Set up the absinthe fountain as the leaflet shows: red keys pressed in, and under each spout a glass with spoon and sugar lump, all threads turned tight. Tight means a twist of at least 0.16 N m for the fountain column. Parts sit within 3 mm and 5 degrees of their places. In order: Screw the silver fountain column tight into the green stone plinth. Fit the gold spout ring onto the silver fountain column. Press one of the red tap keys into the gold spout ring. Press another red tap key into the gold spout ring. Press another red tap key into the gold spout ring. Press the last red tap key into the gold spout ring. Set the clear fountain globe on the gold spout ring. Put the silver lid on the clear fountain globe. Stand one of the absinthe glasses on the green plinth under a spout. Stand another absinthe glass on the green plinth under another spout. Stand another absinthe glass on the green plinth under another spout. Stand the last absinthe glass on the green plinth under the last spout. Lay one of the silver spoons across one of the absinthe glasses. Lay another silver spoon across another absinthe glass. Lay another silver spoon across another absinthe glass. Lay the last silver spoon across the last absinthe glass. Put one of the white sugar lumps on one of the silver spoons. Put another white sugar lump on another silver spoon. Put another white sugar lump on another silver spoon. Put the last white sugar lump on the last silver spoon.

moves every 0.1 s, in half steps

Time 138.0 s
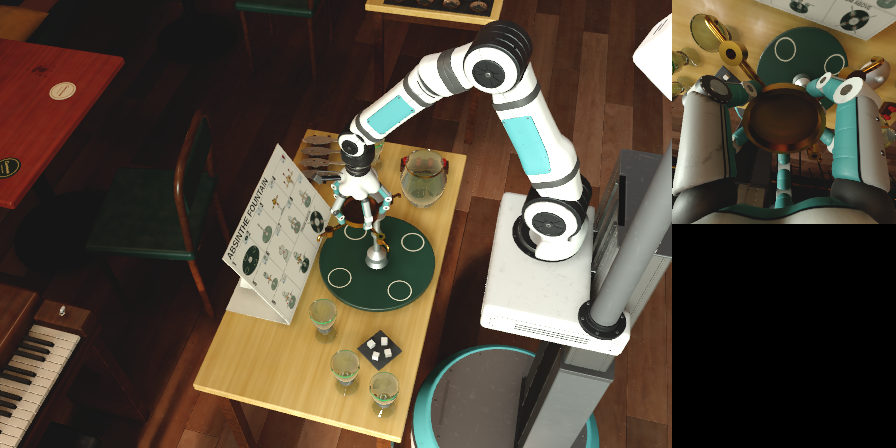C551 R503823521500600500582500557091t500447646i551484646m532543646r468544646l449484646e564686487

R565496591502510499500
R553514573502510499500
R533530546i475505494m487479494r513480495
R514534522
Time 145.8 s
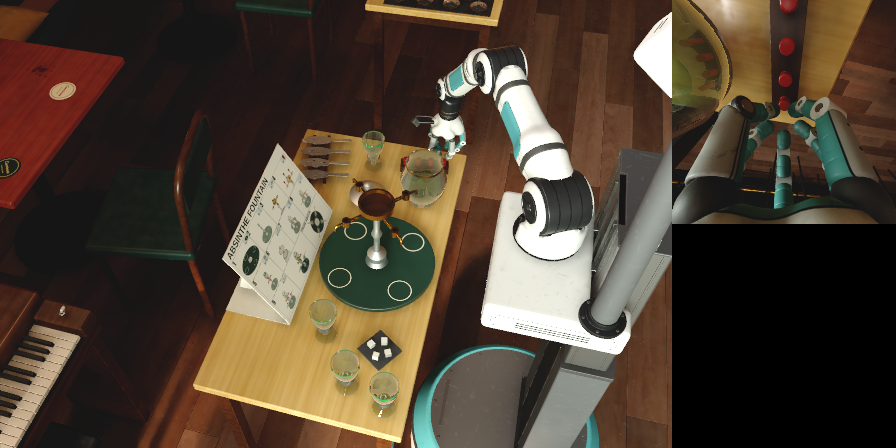C551 R570883626500600500586500552026t500479647i520494647m512517647r487517646l480494647e585748554

hold
hold
hold
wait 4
R499496496
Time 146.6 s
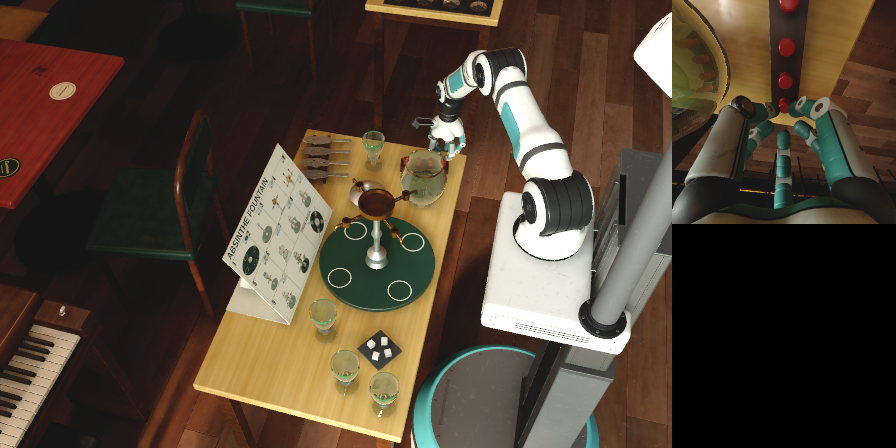C551 R570883625500600500586500552027t500478647i521493647m513518647r487517646l480494647e585749554

hold
R500498497
hold
hold
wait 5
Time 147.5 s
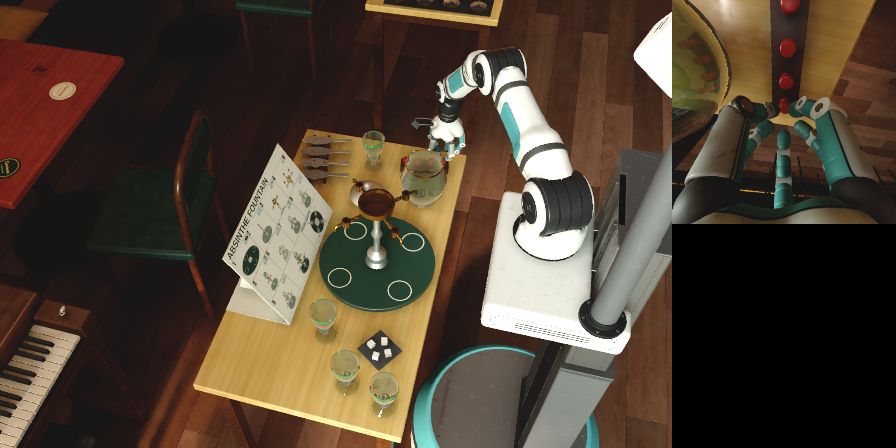C551 R570883625500600500586500552027t500478647i521493647m513518647r487517646l480494647e585749554

R502518499
R503538500
R503544500
R502536499
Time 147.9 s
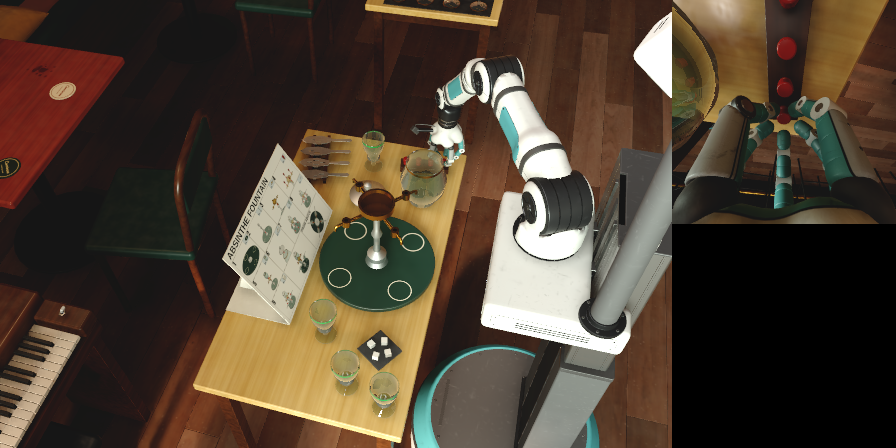C551 R570891626500600500586500552027t500478647i521493647m513518647r487517646l480494647e585755555

R500522497
hold
hold
R503496498501500502500
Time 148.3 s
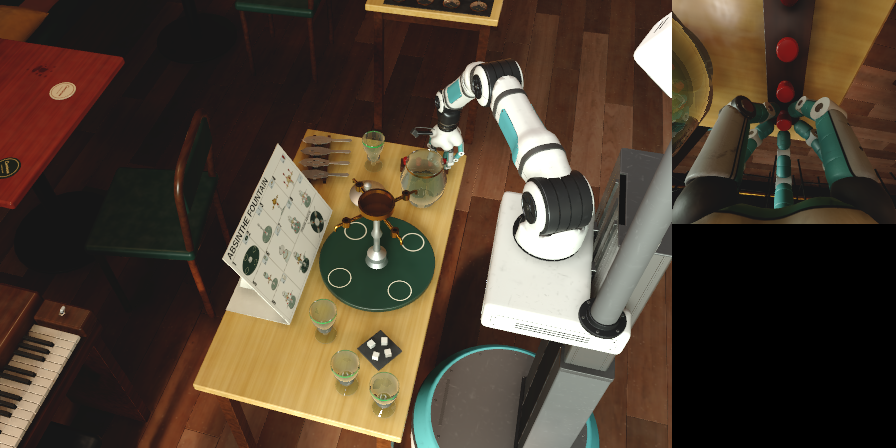C551 R570893626500600500586500552027t500478647i521493647m513518647r487517646l480494647e584758555

hold
hold
Rt500502500i498500500m499498500r501499500l502500500
Rt500505500i495501500m497496500r503496500l505501500
hold
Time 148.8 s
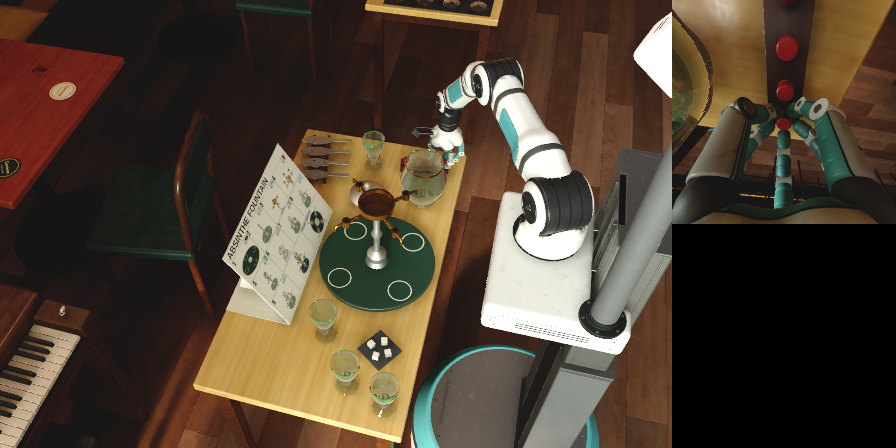C551 R570893626500600500586500552022t500481647i518494647m511516647r488516647l482494647e585757555

Rt500505500i495502500m497496500r503496500l506502500
Rt500505500i495502500m497495500r503496500l506502500
R500498497t500505500i495502500m497495500r503496500l506502500
Rt500501499i497501498m499498498r501499499l503501498
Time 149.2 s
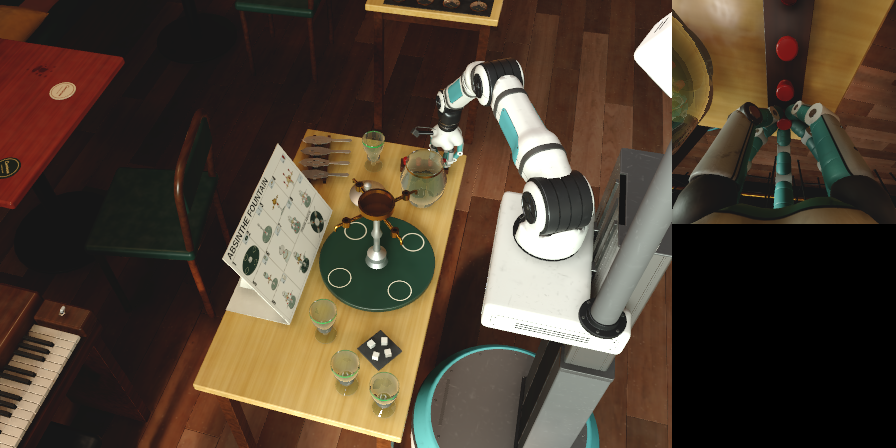C551 R570893626500600500586500552015t500485647i515495648m509513648r490513647l485495648e585757555

Rt500507496i489503493m494491493r506492494l511504493
Rt500512492i482506487m489484487r511485488l519506487
Rt500516490i478507485m486481485r514482485l523508484
hold
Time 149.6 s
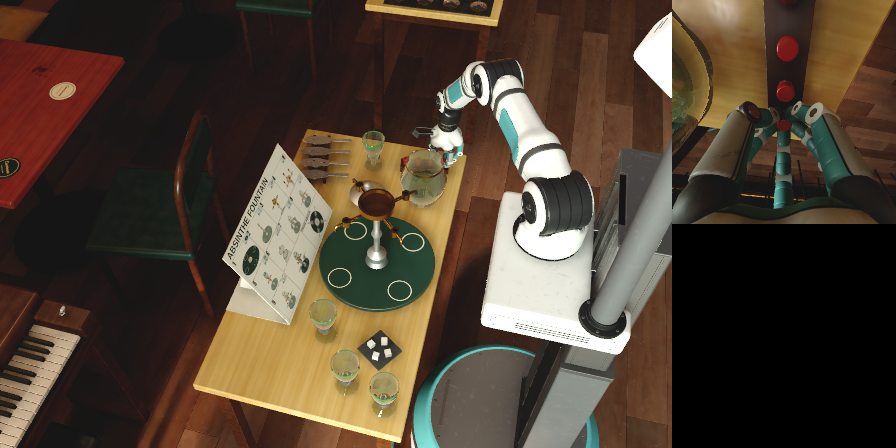C551 R570893626500600500586500552013t500486646i514496646m509512646r491512646l487496647e585758555

Rr513483486
Rl522507485
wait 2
R502480499
R502460499
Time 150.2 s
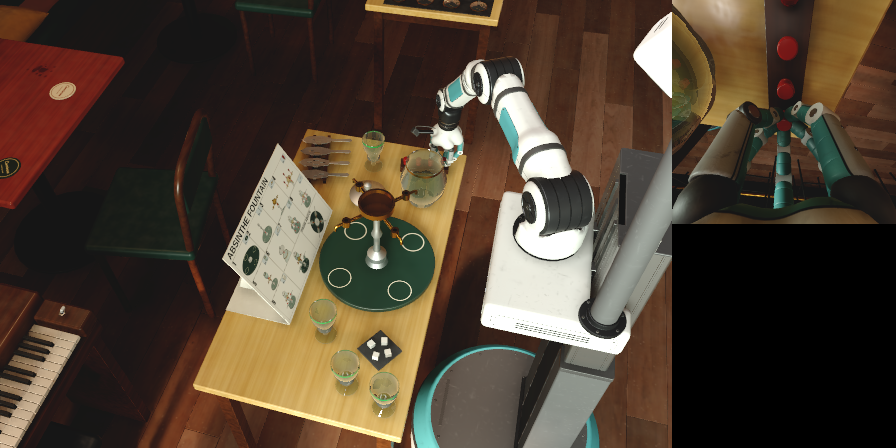C551 R570891626500600500586500552013t500486646i514496646m508512646r491512646l487496647e585756555

R502448499
R500446497500502500500
R500438497500504500500
R500428497500504500500
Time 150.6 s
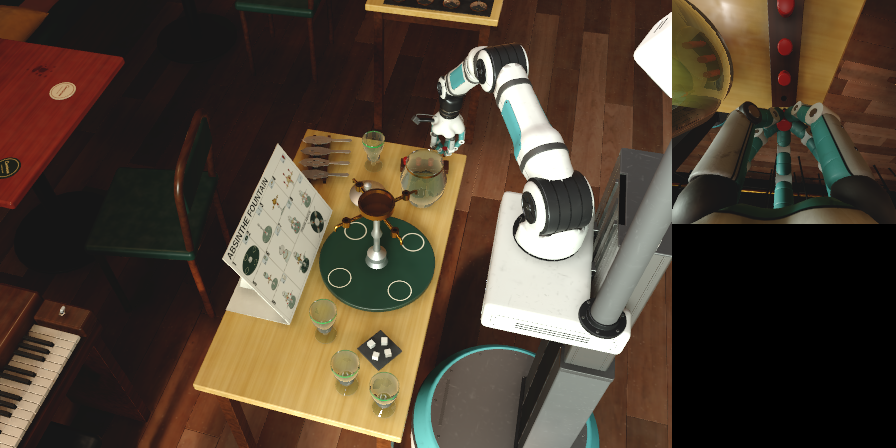C551 R570878626500600501586500550013t500486646i514496646m508512646r491512646l487496647e585746554

R497414492500506500500
R493406480499506498500
R484402459499504498500
R476406440
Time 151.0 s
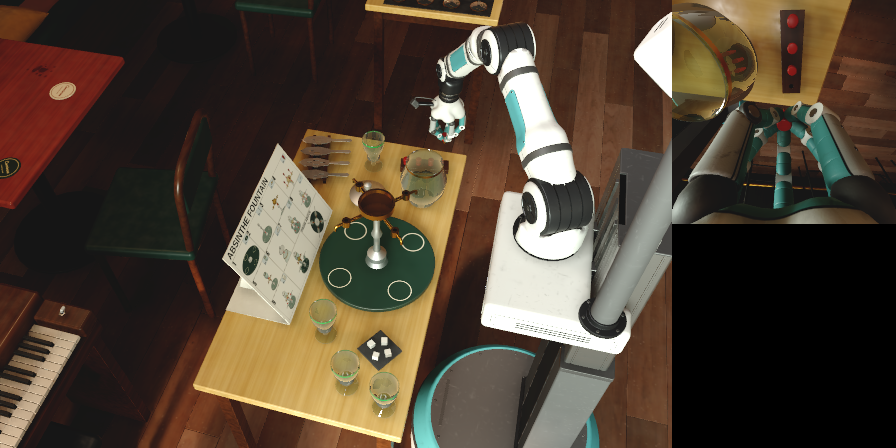C551 R568861621500600501588500547012t500486646i514496646m508512646r491512646l487496647e584728548

R467414424
R463424415
R459432408
R457440404
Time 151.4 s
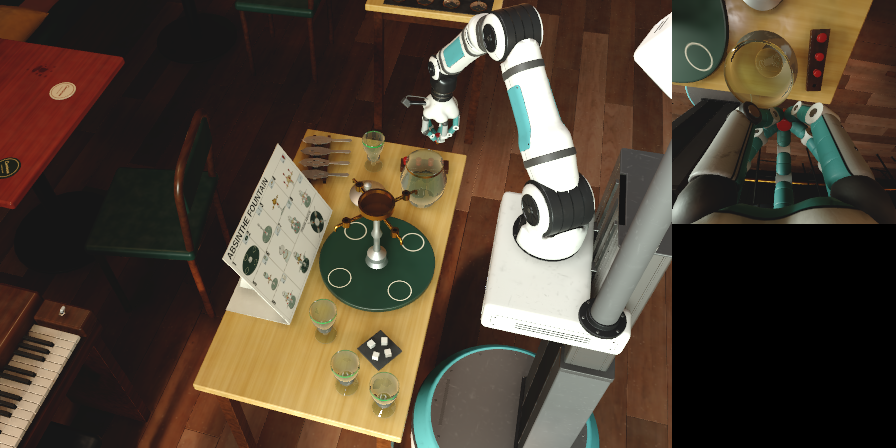C551 R560844604500600501588499547012t500486646i514496646m508512646r491512646l487496647e582708534

R454448401498498501500
R453452400
R454454397498498501500
R452456398498496501500
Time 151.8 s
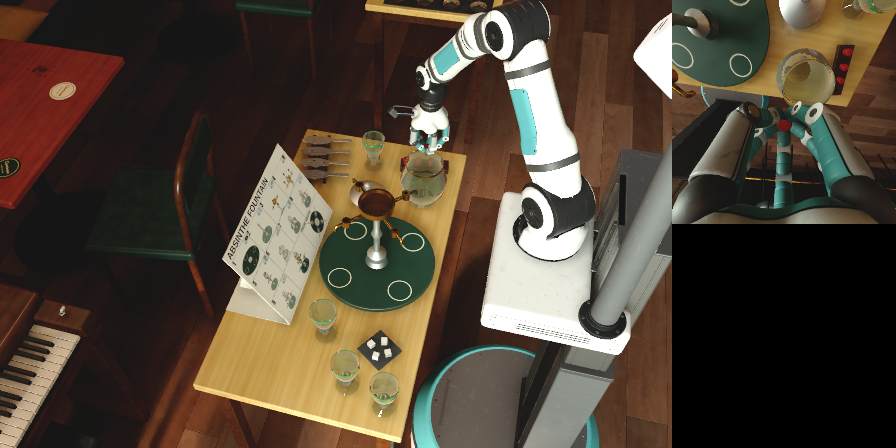C551 R548832579500600501587500549012t500486646i514496646m508512646r491512646l487496647e579695519

R452460398
R454462397499498498500
R456464400499496498500
R458468406
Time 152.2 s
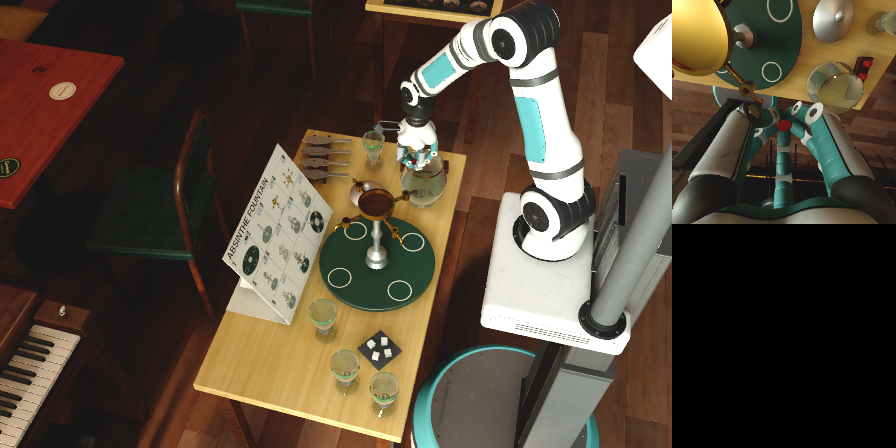C551 R538824557500600501586499551012t500486646i514496646m508512646r491512646l487496647e578686503

R466488420498498501500
R474510440
R486528465
R495534486
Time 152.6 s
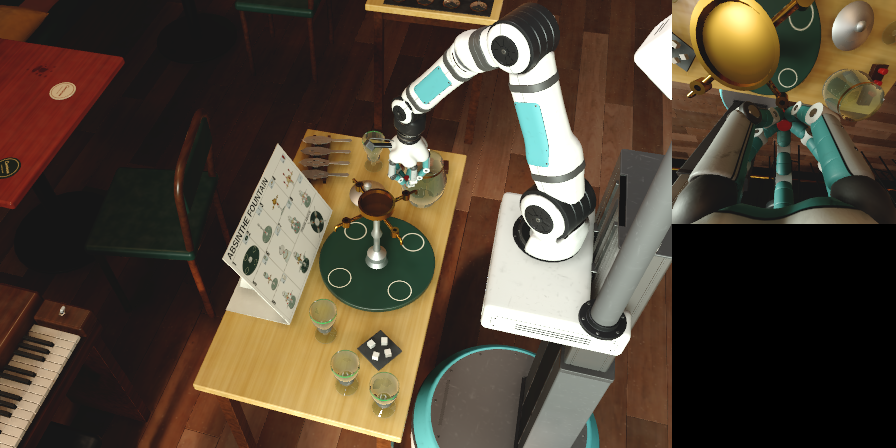C551 R533826546500600501586499551012t500486646i514496646m508512646r491512646l487496647e576684497

R500522497
hold
Ri479505486m488482486l522508484
R502498499
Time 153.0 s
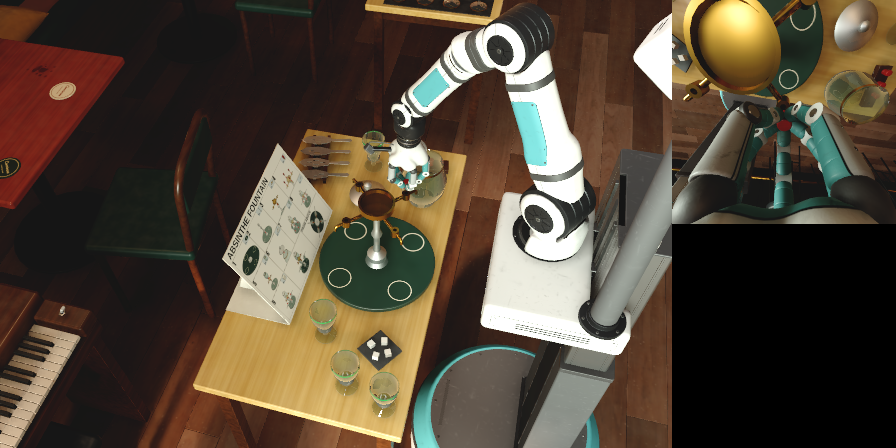C551 R533829545500600500586500551012t500486646i514496646m509512646r491512646l487496646e575685499

hold
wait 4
R503500500
R504500502
hold
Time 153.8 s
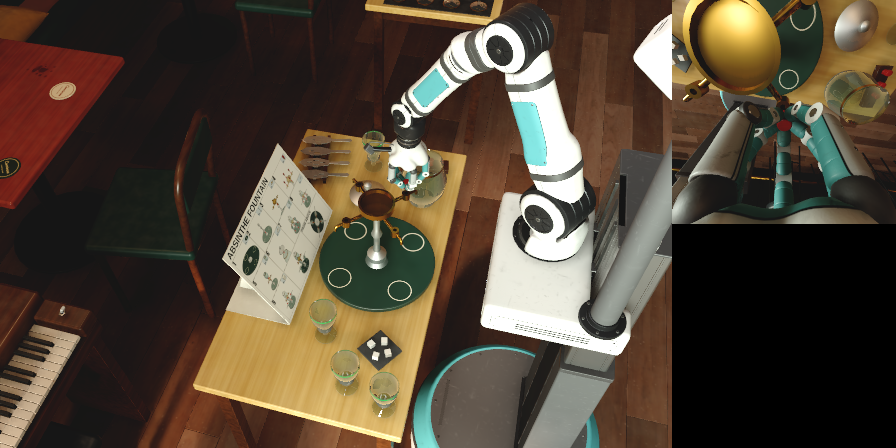C551 R533829546500600500586500551012t500486646i514495646m509512646r491512646l487496646e575686499

hold
R502498499
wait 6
R503508498t500518488i475508482m484478482r516480482l526509480
R502516496t500519488i473508481m483477481r517479482l528509479
